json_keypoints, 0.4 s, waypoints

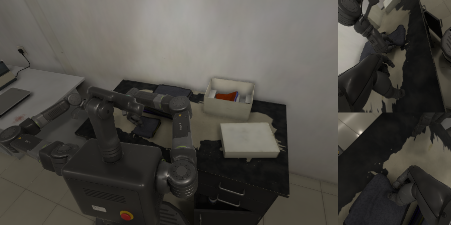R 488 133 20, -6 -45 -89, 13 88 -45, 3, tips 17 30 125, 18 52 126, 7 44 70, -10 40 62, -21 40 56. L 444 320 77, 9 1 -100, -30 95 -2, 47, tips 15 -5 125, 15 -90 125, 6 -43 74, -10 -40 66, -22 -39 60. Base. Camera -209 -303 870, 68 23 -70, 22 -97 -10
{"right": {"points": [495.5, 186.8, 126.6, 487.0, 122.7, 24.8, 490.0, 143.1, 14.4], "thumb": [16.5, 30.0, 125.0], "index": [17.7, 52.5, 126.0], "middle": [6.6, 43.8, 70.3], "ring": [-9.8, 40.4, 62.4], "little": [-21.0, 39.9, 56.4]}, "left": {"points": [433.2, 319.0, 196.3, 434.5, 352.1, 76.2, 454.5, 288.2, 77.5], "thumb": [15.2, -4.5, 124.9], "index": [15.1, -89.7, 125.2], "middle": [6.3, -43.1, 74.1], "ring": [-10.2, -40.1, 65.8], "little": [-21.6, -38.8, 59.7]}, "base": [0.0, 0.0, 0.000]}

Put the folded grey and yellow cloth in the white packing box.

{"right": {"points": [495.0, 186.2, 129.8, 486.7, 123.5, 27.3, 489.2, 141.2, 18.3], "thumb": [16.6, 46.4, 120.5], "index": [19.3, 37.8, 120.5], "middle": [6.6, 43.8, 65.4], "ring": [-9.8, 40.8, 58.2], "little": [-21.0, 40.2, 52.9]}, "left": {"points": [433.2, 319.2, 196.2, 434.5, 352.3, 76.1, 454.5, 288.5, 77.3], "thumb": [15.2, -4.6, 124.9], "index": [15.1, -90.1, 125.2], "middle": [6.3, -43.1, 74.2], "ring": [-10.3, -40.0, 65.8], "little": [-20.8, -39.1, 59.0]}}
